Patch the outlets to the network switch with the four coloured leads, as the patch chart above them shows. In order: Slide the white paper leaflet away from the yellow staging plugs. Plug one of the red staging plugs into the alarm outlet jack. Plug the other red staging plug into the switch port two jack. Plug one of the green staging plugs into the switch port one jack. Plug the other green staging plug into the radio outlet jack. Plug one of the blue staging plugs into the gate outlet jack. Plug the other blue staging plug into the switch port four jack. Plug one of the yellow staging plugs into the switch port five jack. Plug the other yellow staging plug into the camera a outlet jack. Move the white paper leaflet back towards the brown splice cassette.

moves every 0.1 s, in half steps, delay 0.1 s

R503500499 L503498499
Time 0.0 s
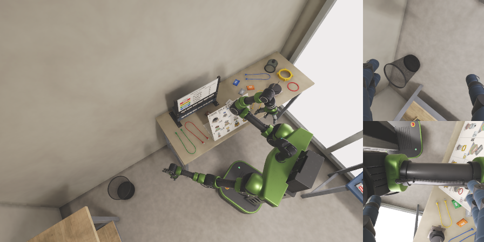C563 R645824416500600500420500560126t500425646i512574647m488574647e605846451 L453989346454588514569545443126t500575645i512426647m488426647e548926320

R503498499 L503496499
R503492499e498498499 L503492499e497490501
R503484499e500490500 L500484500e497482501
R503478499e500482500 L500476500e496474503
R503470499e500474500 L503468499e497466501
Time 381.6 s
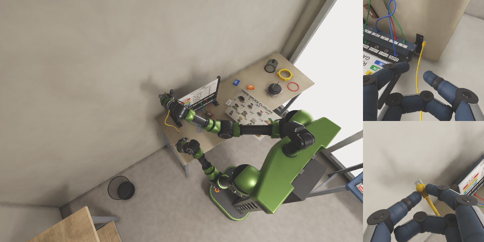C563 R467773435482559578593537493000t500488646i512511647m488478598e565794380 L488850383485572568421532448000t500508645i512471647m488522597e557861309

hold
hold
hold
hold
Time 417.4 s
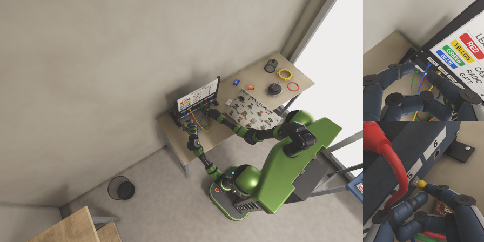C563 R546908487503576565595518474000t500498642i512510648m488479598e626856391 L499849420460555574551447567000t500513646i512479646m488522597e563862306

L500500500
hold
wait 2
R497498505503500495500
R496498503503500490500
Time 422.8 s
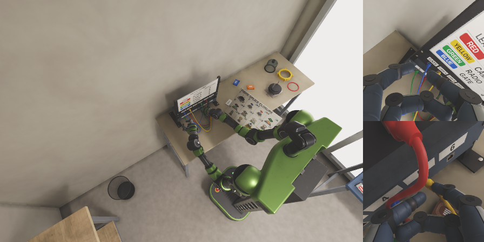C563 R545907486493575566599512497000t500496644i512521650m488478598e629857391 L499849420460555574551447567000t500513646i512479646m488522597e563862306

R500498500501484498500
R502500501500480500500
R502498501500478500500
R502498501500478500500
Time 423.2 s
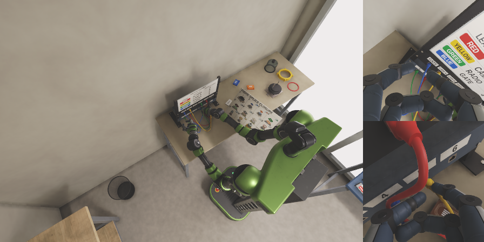C563 R545907486489575565599511504000t500495644i512521650m488478598e631858391 L499849420460555574551447567000t500513646i512479646m488522597e563862306

R500498500500476500500
R502498501500476500500
R502498501500476500500
R502498501500476500500
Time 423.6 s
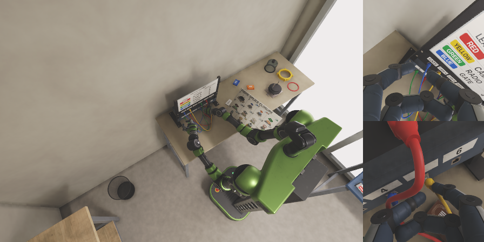C563 R546907486480575563598511518000t500495644i512521650m488478598e633858391 L499849420460555574551447567000t500513646i512479646m488522597e563862306

R502498501500476500500
R502498501501476503500
R502498501501478503500
hold
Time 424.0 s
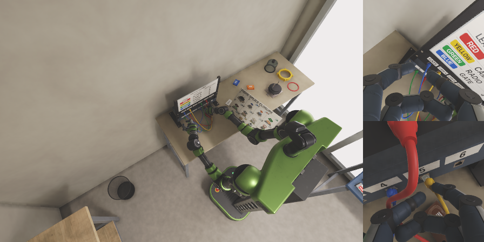C563 R547907486472575560595511530000t500495644i512521650m488478598e634858392 L499849420460555574551447567000t500513646i512479646m488522597e563862306

hold
hold
R496498500500496500500
hold
hold
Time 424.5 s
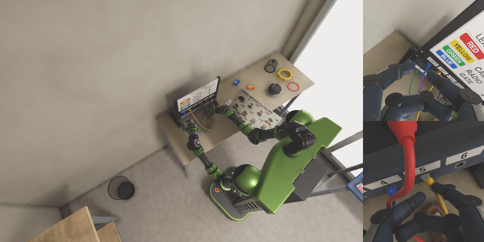C563 R547907486470575559593511534000t500495644i512521650m488478598e635858392 L499849420460555574551447567000t500513646i512479646m488522597e563862306

R493496501499498502500
R491496500498498504500
R491496500497498505500
R491496500499498506500
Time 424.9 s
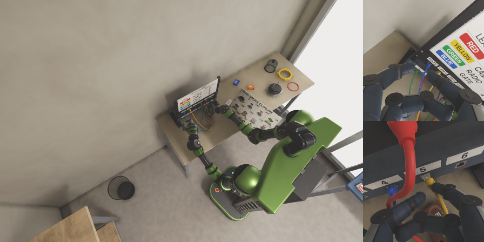C563 R547907486469575558593512534000t500495644i512522651m488478598e635858392 L499849420460555574551447567000t500513646i512479646m488522597e563862306

R491496500499496506500
R489496499499496506500
R489496499497496507500
R489496499
